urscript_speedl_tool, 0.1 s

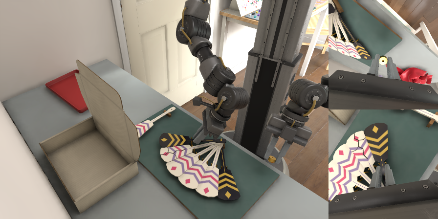R 84 652 610, -50 87 3, 7 0 100, 11. L 297 604 477, -34 88 -32, 87 16 -47, 20. Base. Camera 705, -3 64 77, 100 5 0

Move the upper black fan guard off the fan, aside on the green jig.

speedl(in_tool([0.031, -0.002, -0.061, 0.00, 0.00, 0.00]), a=5) # right
rq_move(255) # right
speedl(in_tool([0.000, 0.000, 0.000, 0.00, 0.00, 0.00]), a=5) # left
rq_move(254) # left
set_base([0.000, 0.000, 0.00])
